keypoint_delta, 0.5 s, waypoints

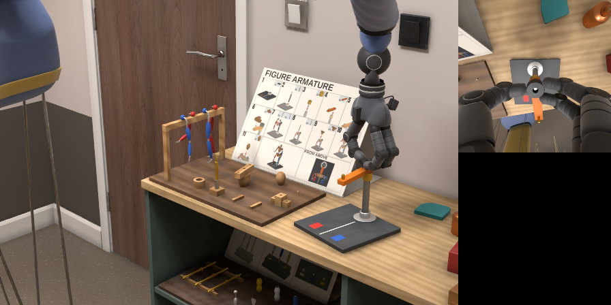R 328 666 1671, 0 100 0, 50 0 -87, 23, tips 0 -25 159, 15 22 160, -15 20 161. Base. Camera 825, 0 35 94, 100 1 0

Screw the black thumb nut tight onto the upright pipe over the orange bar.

R501500499536499488467499516t500506498i500494498m500496498 B500500500
